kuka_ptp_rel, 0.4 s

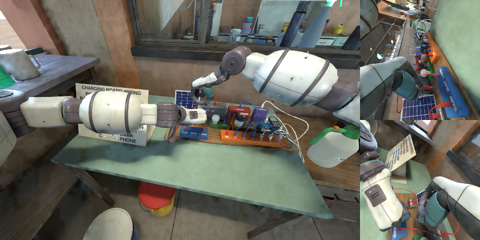R joints 113 38 -80 97 85 -60 2, 779 -11 216, 0 0 -100, 54 84 0, 0, tips 24 48 134, 28 64 136, 9 56 80. L joints 110 45 -97 118 22 -40 15, 753 5 138, 72 5 -69, -20 97 -14, 0, tips 22 -48 153, 24 -69 155, 9 -56 79. Torso joints 406. Base. Camera 230 12 585, 74 10 -66, 14 -99 0

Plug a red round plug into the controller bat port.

R: PTP_REL {A1 -1.69, A2 0.13, A3 -0.92, A4 0.04, A5 -1.45, A6 1.80, A7 -0.13}
L: PTP_REL {A1 -4.18, A2 0.27, A3 1.09, A4 -1.13, A5 -4.88, A6 2.27, A7 1.98}
